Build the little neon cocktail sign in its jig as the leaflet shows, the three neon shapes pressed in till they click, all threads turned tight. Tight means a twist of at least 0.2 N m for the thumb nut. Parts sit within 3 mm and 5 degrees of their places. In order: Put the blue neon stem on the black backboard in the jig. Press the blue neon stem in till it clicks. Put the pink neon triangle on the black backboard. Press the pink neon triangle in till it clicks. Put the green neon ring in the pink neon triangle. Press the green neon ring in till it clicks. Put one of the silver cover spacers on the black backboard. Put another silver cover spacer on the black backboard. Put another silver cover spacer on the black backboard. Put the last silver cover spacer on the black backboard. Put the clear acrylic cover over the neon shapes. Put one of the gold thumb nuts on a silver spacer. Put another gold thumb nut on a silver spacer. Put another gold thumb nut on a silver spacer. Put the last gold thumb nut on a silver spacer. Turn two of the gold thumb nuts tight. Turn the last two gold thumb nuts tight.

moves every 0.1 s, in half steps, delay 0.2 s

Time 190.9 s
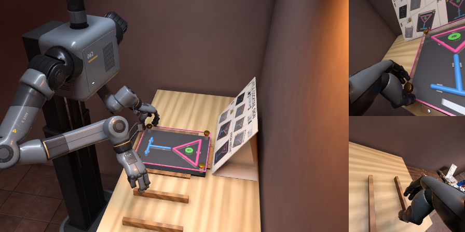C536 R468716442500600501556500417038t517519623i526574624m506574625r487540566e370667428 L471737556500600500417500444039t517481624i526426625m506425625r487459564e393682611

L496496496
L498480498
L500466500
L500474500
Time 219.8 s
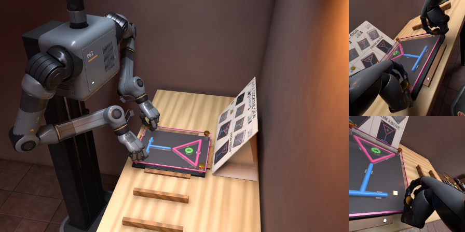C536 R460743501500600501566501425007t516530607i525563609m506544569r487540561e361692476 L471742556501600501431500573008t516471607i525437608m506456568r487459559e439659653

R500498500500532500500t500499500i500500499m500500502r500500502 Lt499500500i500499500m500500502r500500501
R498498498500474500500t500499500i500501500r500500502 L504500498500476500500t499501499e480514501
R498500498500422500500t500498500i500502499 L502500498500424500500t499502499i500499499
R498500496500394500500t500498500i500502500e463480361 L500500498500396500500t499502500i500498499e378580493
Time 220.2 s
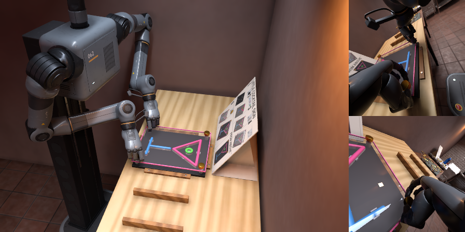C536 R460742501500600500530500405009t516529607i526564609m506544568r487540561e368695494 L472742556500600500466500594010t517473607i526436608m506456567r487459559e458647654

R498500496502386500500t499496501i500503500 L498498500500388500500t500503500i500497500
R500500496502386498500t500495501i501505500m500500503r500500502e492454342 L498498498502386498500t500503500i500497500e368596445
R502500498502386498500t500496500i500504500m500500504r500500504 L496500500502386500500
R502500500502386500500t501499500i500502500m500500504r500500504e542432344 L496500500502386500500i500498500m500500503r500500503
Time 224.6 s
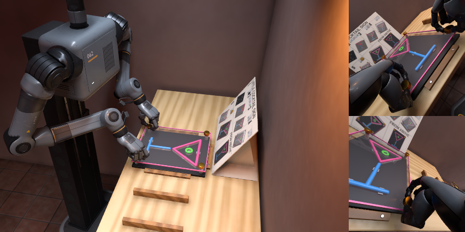C536 R460742501500600500578500438009t516529607i525564610m506544568r487540560e359690471 L471742556501600501419500559009t516471607i525437608m506456569r487459561e433663651

R502498502500570502500t501502500i500497499m500500501 L506500498498570502500t501497499i500502499m500500501r500500501
R500498502500528500500t500499500i500501500r500500501 L506500498498528502500t499500500i500499500
Rt500498500i500502500 Lt499501500i500499500
Rt500497500i500502500 Lt498502500i500498500
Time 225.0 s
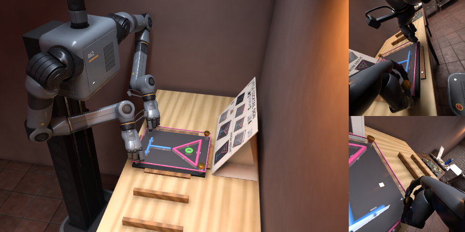C536 R460743501500600500528500404008t516529608i525563609m506544567r487540559e368695494 L472742556500600500468500595010t518472607i525437608m506456568r487460560e458647654

Rt500497500i500502500 L502500498t499502500i500498500
Rt500496500i500504500 Lt499504500i500496500
Rt500498500 Lt499504500
Rm500500502r500500502
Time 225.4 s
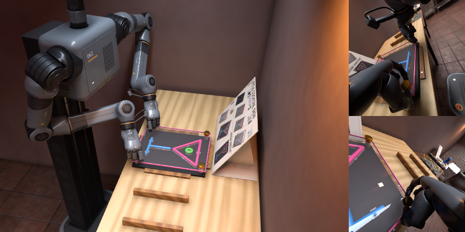C536 R459742501500600500527500404013t516526607i526567610m506544568r487540560e368695494 L472742556500600500469500595013t517475607i526434609m506456569r487459561e459647653

R500500500500486500500t501499500i500501499m500500504r500500504 L498500498500488500500t500501500
R500500498500448500500i500500499m500500505r500500505 L498500498500450500500t500499500
R500500496500412500500m500500505r500500504e465490383 L496500500500412500500t500498500e390566500
R496500496500394500500r500500503 L494500502502392500500
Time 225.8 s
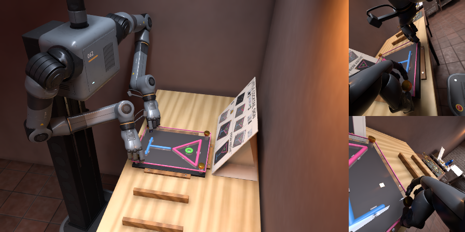C536 R460743501500600500536500407016t516524607i526570609m506544570r487540563e368695493 L472742555500600500461500592018t516478607i526432608m506456569r487459561e458647653

R498498496502388498500 L496498500502388498500
R500498496502388498500m500500501e502450342 L498500500502386498500i500501500e363596433
R502500498502388500500 L498500502502386498500t501500500i500499500m500500503r500500503
R504500498502386500500 L496500500502388500500m500500504r500500504e390584388
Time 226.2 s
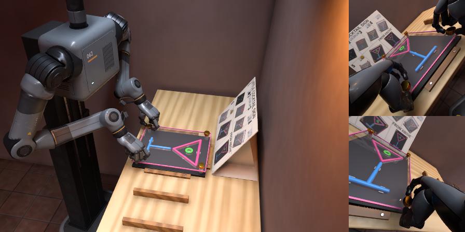C536 R459742501500600500591500459017t517523607i526570609m506544574r487540566e362690466 L471742556499600499408500538016t516476607i526431609m506456569r487459561e432664650

R502500500502386500500t501503500i500497500 L496500498502388500500t501497500i500503500m500500505r500500505
R502500500502390500500t500505500i499495500e603410372 L496500498504390500500t501495500i500504500
R502498498502402500500 L496498498504400500500i499504500
R502498494502438500500i500495500e566446445 L498498498502438500500t500497500i500499500
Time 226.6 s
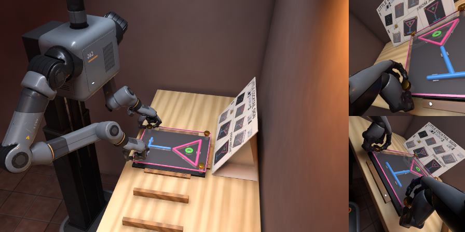C536 R460743501500600499592501540015t517525607i526568609m506544575r487540566e372676435 L471742556500600499409500458014t517475607i526433609m506456574r487460566e408681629

R502498498502482500500i500500499 L498500500502482500500
R498498504502536502500t500498500i500499499 L498500502500536500500t500503500i500501500e522490549
R498498504502580502500t501501499i500495498m500500499r500500499 L500500504500580500500t500499499i499506499m500501499r500500499
R498500502500604500500t501507497i499491496m500500497r500500497 L502500504500602500500t501494497i499510496m500500497r500500497
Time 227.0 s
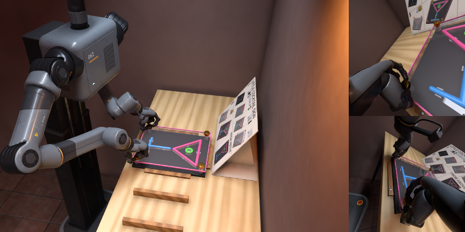C536 R461742500500600499574500567011t517528608i526566609m506544575r487540566e385666422 L471742556500600500428500431011t517472608i526432609m506456575r487459566e400687611

R500500500498612500500t501511496i499488495 L504502500498610500500t501489496i499512495e583436633
R500500498498614500500m500500497r500500497 L504500498498612500500i499510495m500500497r500500497
R500498498498614500500t502510497i499488495m500500497r500500497 L504500498498614500500t501489496i499511495m500500497r500500497e620412607
R500500498498614500500t502510496m500500497e482546663 L506500498498614500500m500500497
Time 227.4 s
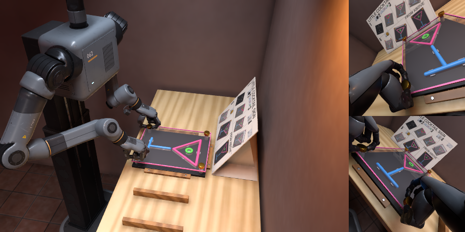C536 R460742501499600501600501499009t517528607i526564609m506544572r487540564e365681445 L471742556500600501400500498009t517472607i525437608m506456572r487459564e413678635

R500500498498614500500m500500497r500500497 L506498498498612502500m500500497r500500497
R500500500500612502500t502509496m500500497e533526637 L506500496498612502500t502490497i499509496m500500497r500500497
R500500500500608502500t501507497i499491496r500500498 L506500496498610500500t502491497i499508497
R498500502500574502500t501503499i500496498m500500501r500500501 L508498498498574500500t501496499i500503499m500500501r500500501
